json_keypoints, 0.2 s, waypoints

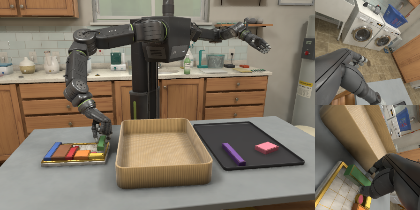R 142 -653 853, 17 -32 -93, 89 46 0, 10, tips 12 24 105, 13 58 105, 5 36 58, -8 34 52, -18 34 47. L 510 195 1155, 41 -85 -33, -78 -52 36, 81, tips 13 10 103, 18 -89 104, 3 -89 105, -11 -90 102, -24 -88 86. Base. Camera 728 -1222 1221, -50 82 -29, 85 52 -1
{"right": {"points": [122.2, -614.2, 964.9, 129.1, -660.0, 853.2, 155.8, -646.2, 853.2], "thumb": [11.7, 24.3, 104.8], "index": [12.5, 57.6, 105.1], "middle": [5.3, 36.3, 58.4], "ring": [-8.3, 34.1, 52.2], "little": [-17.9, 33.6, 47.0]}, "left": {"points": [459.8, 296.6, 1194.8, 470.5, 168.8, 1172.9, 548.6, 221.0, 1137.1], "thumb": [12.7, 10.3, 103.3], "index": [17.8, -89.0, 104.3], "middle": [3.3, -89.5, 105.3], "ring": [-10.6, -90.1, 102.1], "little": [-23.6, -87.9, 85.7]}, "base": [0.0, 0.0, 0.000]}

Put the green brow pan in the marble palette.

{"right": {"points": [123.5, -613.4, 962.3, 132.2, -657.6, 850.6, 150.4, -649.3, 850.5], "thumb": [11.6, 27.5, 104.3], "index": [13.0, 55.1, 104.9], "middle": [5.2, 36.4, 58.7], "ring": [-8.3, 34.1, 52.3], "little": [-17.5, 33.6, 47.0]}, "left": {"points": [459.7, 296.5, 1194.7, 470.4, 168.6, 1172.9, 548.5, 220.9, 1137.1]}}
